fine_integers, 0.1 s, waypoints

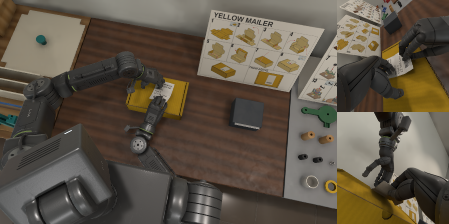R 425 -22 883, 85 -14 -50, 48 -16 86, 0, tips 12 36 104, 16 43 105, 4 45 105, -10 42 101, -24 41 92. L 474 18 879, -4 14 -99, -32 94 14, 50, tips 13 -8 104, 18 -70 106, 4 -71 105, -10 -71 102, -23 -73 92. Base. Camera 104 -131 1830, 28 6 -96, 20 -98 0
42524,-2212,88315,17528,13700,8668,0,1184,3583,10371,1605,4303,10517,419,4536,10513,-1042,4200,10088,-2353,4126,9208,47436,1764,87934,5132,-30699,-2197,5021,1259,-781,10432,1793,-7038,10556,353,-7087,10503,-1018,-7095,10232,-2297,-7266,9160,0,0,0

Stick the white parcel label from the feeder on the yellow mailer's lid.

42562,-2221,88256,17532,13714,8641,0,1667,4996,9768,1627,3165,10023,401,3916,10200,-1041,4191,10082,-2348,4113,9203,47410,1464,86157,5141,-30733,-2112,4996,1296,-753,10360,1789,-7051,10556,358,-7116,10506,-1015,-7107,10233,-2264,-7273,9126,-29,-46,-2
